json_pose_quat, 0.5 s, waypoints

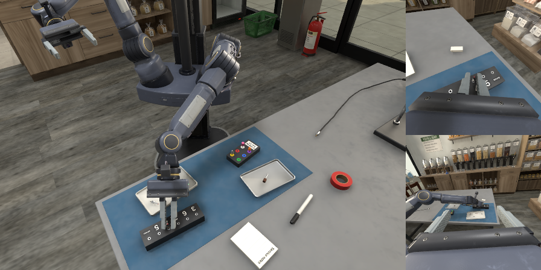R 443 -245 378, 64 74 -22, 75 -66 -3, 110. L 827 93 49, 78 9 -61, 12 -99 0, 15. Camera 1159 259 701, -73 -12 -68, -12 99 -4
{"right": {"position": [0.443, -0.245, 0.378], "rotation": [0.268, -0.714, -0.317, -0.564], "gripper": 0.110}, "left": {"position": [0.827, 0.093, 0.049], "rotation": [0.027, -0.897, -0.052, -0.438], "gripper": 0.015}}

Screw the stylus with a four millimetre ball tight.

{"right": {"position": [0.443, -0.246, 0.378], "rotation": [0.268, -0.714, -0.317, -0.565]}, "left": {"position": [0.827, 0.091, 0.050], "rotation": [0.111, -0.869, -0.230, -0.424], "gripper": 0.009}}
